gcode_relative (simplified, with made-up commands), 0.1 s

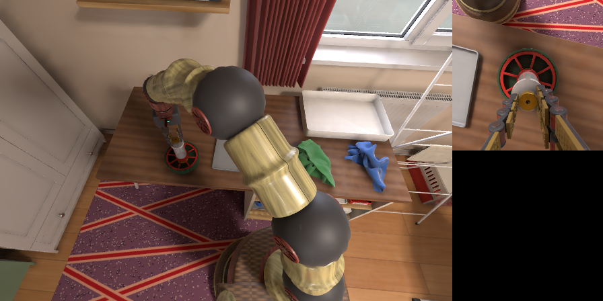R 530 420 188, 0 0 -100, -20 98 0, 28. Camera 43 197 929, 50 1 -86, 2 -100 0

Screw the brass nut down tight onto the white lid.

G91 G1 X-0.3 Y0.2 Z-0.2 A0.0 B0.0 C-12.0 S15.9
